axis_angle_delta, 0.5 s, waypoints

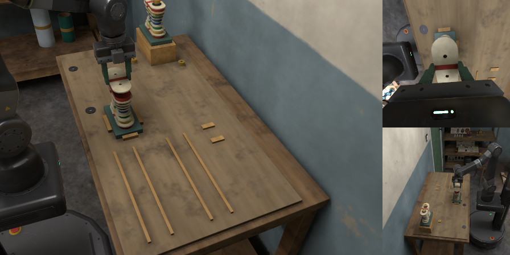R 399 94 187, 0 0 -100, 100 4 0, 56. Camera 250 -843 823, 29 69 -67, 93 -36 4

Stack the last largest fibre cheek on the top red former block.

position: 0.0 0.0 -1.0; gripper: 4.4
